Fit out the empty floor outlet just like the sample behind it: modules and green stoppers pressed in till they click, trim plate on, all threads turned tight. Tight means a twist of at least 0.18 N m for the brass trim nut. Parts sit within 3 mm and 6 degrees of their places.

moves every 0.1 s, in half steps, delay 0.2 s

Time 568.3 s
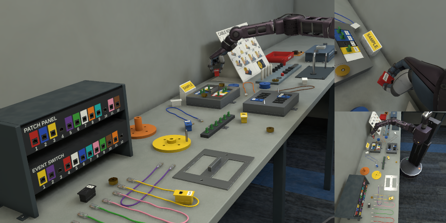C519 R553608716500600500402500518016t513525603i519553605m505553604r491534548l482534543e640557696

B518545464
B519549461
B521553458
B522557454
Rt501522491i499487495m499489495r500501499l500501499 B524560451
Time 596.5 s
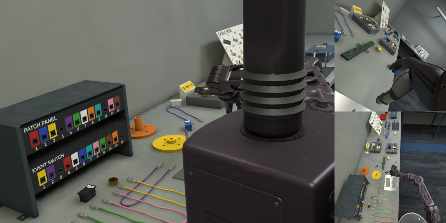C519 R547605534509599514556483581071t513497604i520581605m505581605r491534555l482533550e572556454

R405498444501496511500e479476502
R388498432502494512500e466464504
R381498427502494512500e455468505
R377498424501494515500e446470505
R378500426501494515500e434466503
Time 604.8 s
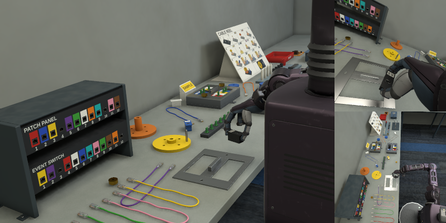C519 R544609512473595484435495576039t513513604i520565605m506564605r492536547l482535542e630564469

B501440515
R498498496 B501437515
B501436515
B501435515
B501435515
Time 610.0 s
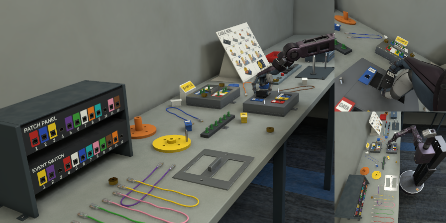C519 R591618643481596479417496556039t512513604i520565605m506564605r492536547l482535542e684563629

hold
Rt501514498
R499500498
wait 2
Rt501507499i500496499m500496499
Rt499500500i500499500m500499500
Rt500498500i500502500m500502500
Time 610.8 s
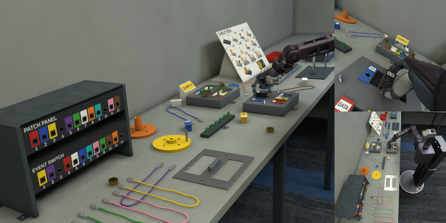C519 R591620643481596479417496556039t512513604i520565605m506564605r492536547l482535542e684563629

Rt500496500i500504500m500504500
Rt500491500i500510500m500512500r500500501l500500501
Rt500491500i500510500m500510500r500497503l501498504
Rt500494500i500506500r500498505l500499503
Rt501498500r500499503l501499505
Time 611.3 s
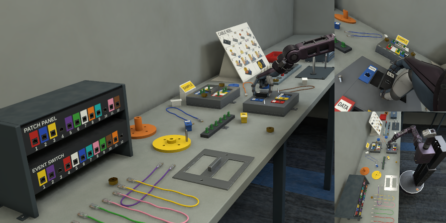C519 R591620643481596479417496556049t512508604i520570605m506569605r492536547l482535543e684563629

Rr500500502
Rr500500502l500499503
Rt500501500l500499502
Rr500500502l500500501
R498486496506502499500r500500502l500500501
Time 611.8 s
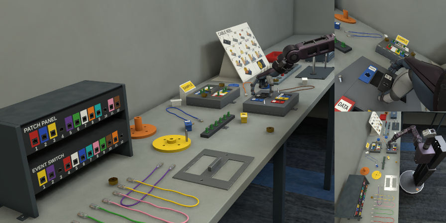C519 R591619643481596479417496556061t513502604i520576605m506576605r492534553l482533549e684563629

R499464494518502495500
R487454500529504494500r500500502
R466466513534504496500
R455484521535504498500
R458496520530502498500
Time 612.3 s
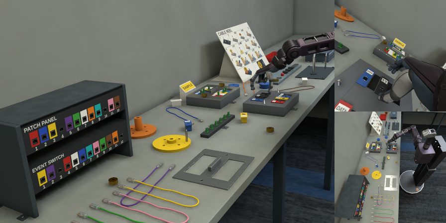C519 R590613643483598492418490557060t513503604i520576605m506576605r492533555l482533550e684563629

R476504510521502498500
R491512500
R502518495
R504518495
R503518496
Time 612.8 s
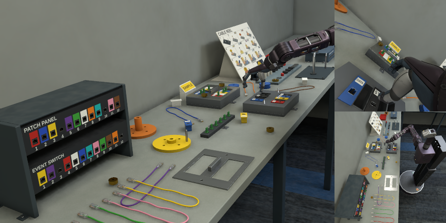C519 R583614647485598510419482556060t513503604i520576605m506576605r492534556l482533550e675560633

R501518497
R501520497
R501518497
R502524499
R501530502t501499501
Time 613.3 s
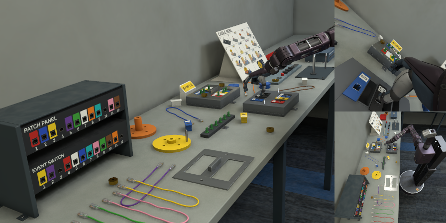C519 R584617647485598510419481556060t512503604i520576605m506576605r492534556l482533550e675560633

R499534503
hold
Rt503497501
Rt505496501
Rt506496501
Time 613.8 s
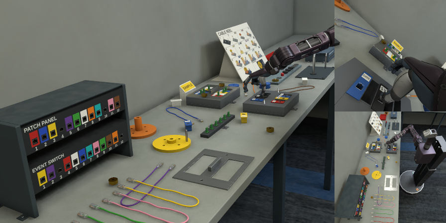C519 R584618646485598509419483555058t509505604i520576605m506576605r492534556l482533550e673560633

R503528505t505504501i500494500m499495500
R501512506503502501500t504505501
R501492506t503505501i500494500m500495500
R494474501503500501500i500499500m500499500
R483462489502496504500t501514499i500495500m500495499r500500498l501500499
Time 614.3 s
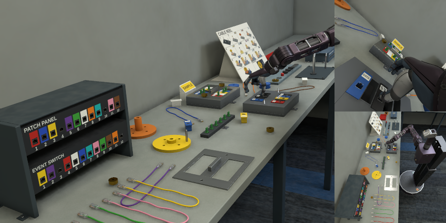C519 R584618646487599509418485556053t511506604i520571605m505572605r492534556l482533550e673560633

R455468461500488500500t502523496i499489499m500489498r500500497l501500498
R425484435499480498500t500499500i500499500m500499500r499500500l501500500
R403498418497474495500r500500501l500500501
R393500412496470493500m500505501
R388500407496468493500
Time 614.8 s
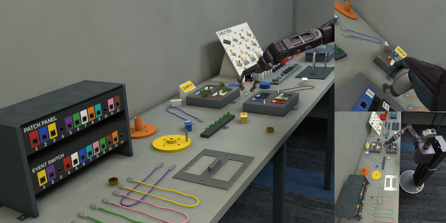C519 R574612639487599507414485548032t513520604i520564605m505565604r492533554l483533549e667558635

R391500408497470495500i500501500e373478490
R390500406497470495500t500499500e372478479
R391498408499470494500e372480467
R390498406499470494500e373482456
R391500408499470494500
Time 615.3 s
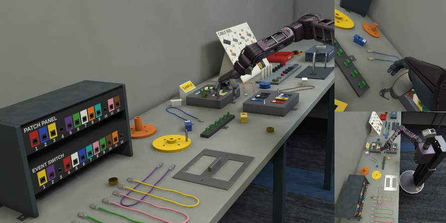C519 R547613617492600502404492525045t512511605i520568605m505569605r492534555l482533550e637552634

R390502406499470494500
R394506409499470494500
R404514415500472496500
R416522426500476496500
R445534452501486497500
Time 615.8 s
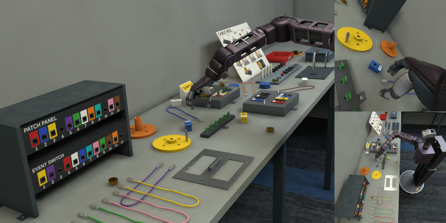C519 R520614595499600500400499500045t512511605i520568605m505569605r492534555l482533550e607550621

R472538476500492500500
R495528494
hold
hold
R501498497
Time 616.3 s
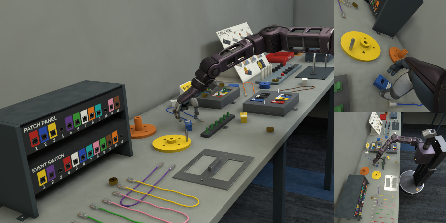C519 R510621587500600500401500490045t512511605i520568605m505569605r492534555l482533550e594557610

hold
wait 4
R503510496t500512500i500488500m500488500e495498496
R503522496502500499500
R503528496t500512500i500488500m500488500
R501524497t500503499i500498500m500498500
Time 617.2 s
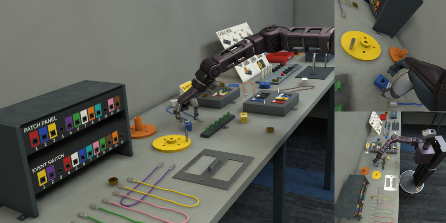C519 R510622587500600500400500490035t512515605i520563605m505563605r492534555l482533550e594557610

R502516499t501510497i499495499m500495499r500500499l500500499
Rt501512496i499495498m500495498r500500498l500500498
Rt501512497i499493498m500494498r500500497
Rt501511497i499493498m500494497l501500498
Rt501512497m500493498r500500498l501501498
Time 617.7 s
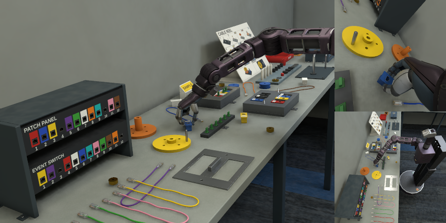C519 R511626587501600500400501490020t513524604i520556605m505556605r492534554l482533549e593560609

Rt501513496i499493498r500501498
Rt501515496i500492498m499493498
R501494497t501516495i500492498m499493497l500500499
R501476497t502517495i499491498m499492497r499501498l500500499
R501452497t502518494i499490497m500491496
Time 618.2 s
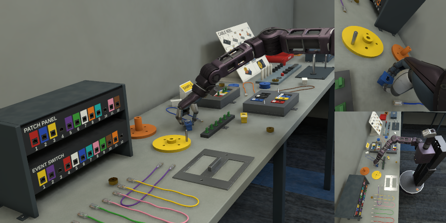C519 R511626587501600500400501490017t513525604i520555605m505555605r492534551l483534546e593560609

R501422497t502519493m500490496l500501499
R507406501500498500500t502520493i499489497l500501499
R544430524500486500500t502521492i498489497m499489496r500501499e548462545
R583466551499472503500t503522491i498488496l500500499e582484575
R612492572499464503500t503524491i498488496m499488495r500501499l500500499e607504588
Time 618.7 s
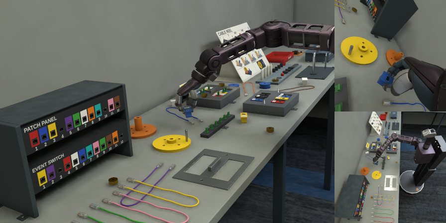C519 R511611587500600500401500489016t512526604i520554605m506554604r491535549l482535545e595553611

R616498575499460503500e613512578
R618500574498460501500t504525489i498486495m499487494r500500499l500500499
R616500570498460501500
R617498572498460501500t503523491i498488496m499488495r500500499
R617500572498460501500t503522491m500489495
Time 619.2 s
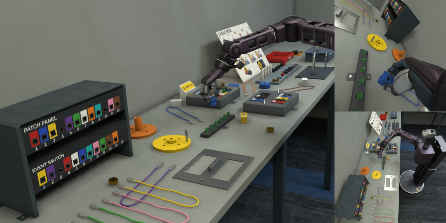C519 R537609604498600500408498460015t512526604i521554605m505554604r491536548l482535544e619552628

R618500574498460501500t503521492
R618502574498460501500i498489496e594514516
R618502574497460499500t503520493m499490496e583508508
R616504575497460499500e573506502
R605508567498464501500e557506502
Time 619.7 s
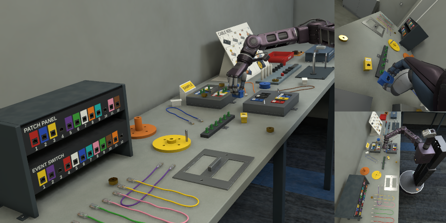C519 R566609622497600498426496432016t513526604i520554605m506554604r491536547l481535543e646558636

R591512558498468501500
R563522539499478498500
R536528522499488498500
R513524507
R504510503502498499500
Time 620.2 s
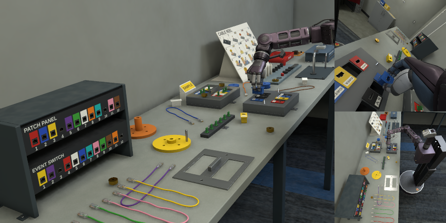C519 R587612636497600495446494416016t513525604i520553605m505554604r491536547l481535543e659559636

hold
R501498497
hold
R501500497
R501504497501498502500
R501508497504498503500
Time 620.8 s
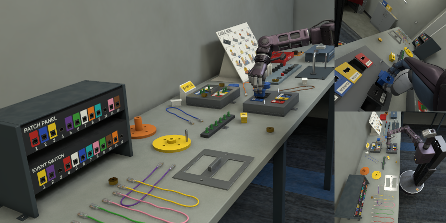C519 R588614636497600496447495415016t513525604i520553605m505554604r491536547l481535543e659560636

R499514498
R499514498
R499514498
R501512497
R501512497
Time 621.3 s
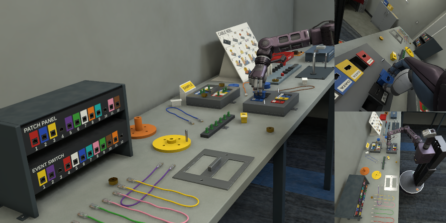C519 R588617637496600497448496415016t513525604i520553605m505554604r491536547l481535543e659561636

R501508497
hold
hold
hold
Rt501511497i499494498m500495498
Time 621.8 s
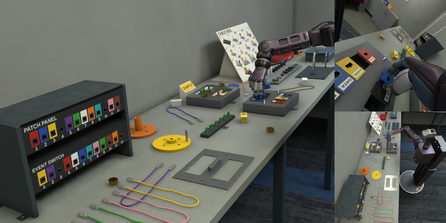C519 R588619636496600497448496415016t513525604i520553605m505554604r491536547l481535543e659561636

Rt500499500i500499500m500499500
Rt500498500i500502500m500502500
Rt500496500i500504500m500504500
Rt500492500i500509500m500509500r500500501l500500501
Rt500491500i500508500m500508500r500499504l500499503
Ri500505500m500505500r500499503
Rt500495500r500498505l501498503
R499498498t500497500r500499504l501499503
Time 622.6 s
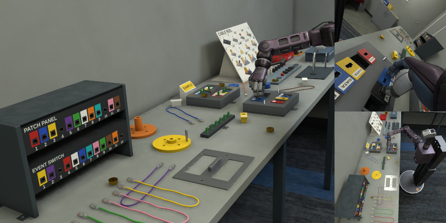C519 R588619636496600497448496415031t512518604i520562605m505562605r491536549l481534544e659561636

Rr500499504
R499488498496500502500r500500502
R501468497493500504500t500501500l500500502
R496462493488500506500t500502500r500500501
R487474484482500509500
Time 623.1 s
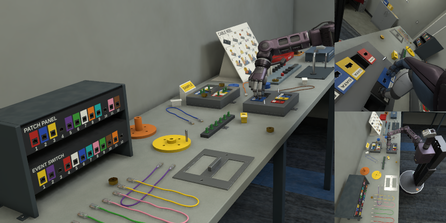C519 R588619636496600497448495415037t512513604i520563605m505563605r492534555l482533548e659561636

R482496478481500507500
R482516478487500505500
R488528481
R494532489498500501500
R500530496
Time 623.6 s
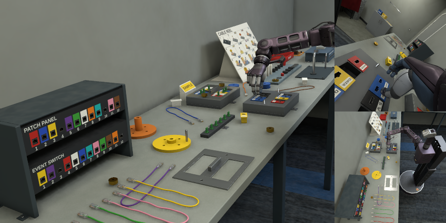C519 R585615633490598485448482416036t512515604i520563605m505563605r492534556l482533550e658562636

R502530499
R501534497t500500501
R498534496
Rt502498502
hold
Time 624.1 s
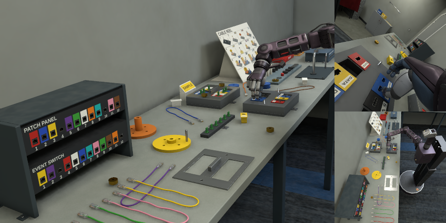C519 R585619632489598485448482417033t511517603i520563605m505563605r492534556l482533550e657563636

Rt502496503
R497528495t502488503i500507501m500507501
R497510495497498499500t502474501i500518501m500518501
R496492493499498498500t502470499i500517500
R496474493499498498500t502468496
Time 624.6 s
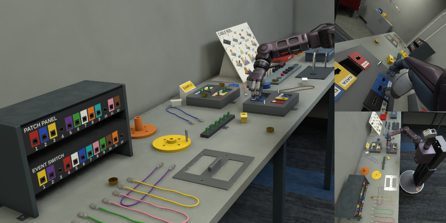C519 R585618632490598486448483416034t512518604i520564605m505564605r492534556l482533550e657563636

R495464487499496498500t502473494m500504499
R474468450504484498500t499499499e474484502
R451484411509472495500t498509502
R433496384515462494500t498511503
R429504377517458493500t499507501
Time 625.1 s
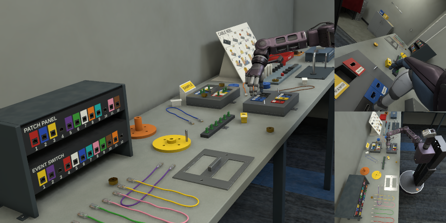C519 R583613629493599486452484414081t515486602i520581605m505581605r492534556l482533550e656561636

R435514385516460496500e395496485
R447526403514466497500e406498479
R467536436508478498500
R482540466504490500500
R496530488
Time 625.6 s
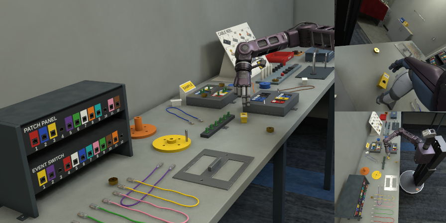C519 R567615603500600498481498402071t513497604i520581605m505581605r492534556l482533550e633560633

hold
hold
hold
R501512497500498500500t500513500i500488500m500488500
R501524497
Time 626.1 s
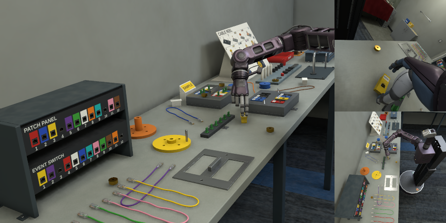C519 R565621598500600500485500401071t513497604i520581605m505581605r492534556l482533550e628562632

R501532497t500513500i500489500m500488500
R501526497t500503500i500499500m500499500
R501516497t501512499i499494500m500494499r500500499l501500499
Rt502523496i499489499m500489498r500500497l501500498
Rt502530493i499484498m500485497
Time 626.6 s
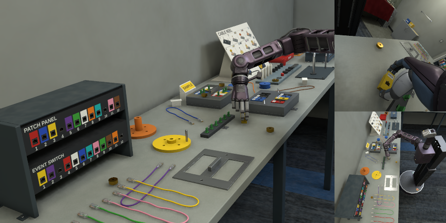C519 R565627598500600500486500401048t513509604i520570605m505570605r492534556l482533550e628565632

Rt502526493l501500498
Rt502527492i499482497m500485496r500500498l501500498
Rt502525493i499484497r500500498
Rt501521495i499487498m499487497r500500498l500500498
R501496497t501518496i499490498m499490498r500500498l500500498
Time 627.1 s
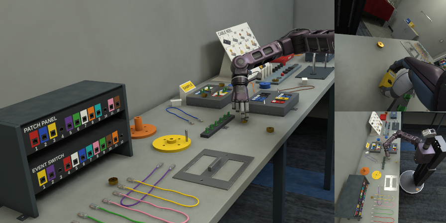C519 R565627598500600500486500401037t513516604i520566605m506566605r492534552l483533547e627565631

R501476497t501514497i499492499m499492499r500500498
R501450497t501510498i499494499m500494499r500500498l500501498
R501418497t501509499i499495500m500495499r500501498e510460506
R504404503500504500500t501509499e517456507
R516428521500528500500t501512499i499493500m500494499l500501499e548466513
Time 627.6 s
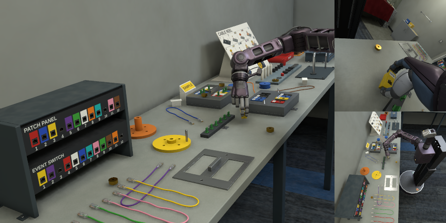C519 R565621598500600500486500401039t513515604i520566605m505566605r492533549l482533544e628564632

R528468544498554501500t501516497i499491499m500492498r500501499e583484520
R538496559499570503500t501518497
R540500563500574504500t501517497l500501499
R540500560499574503500t501516497r499501499
R538498559499572503500
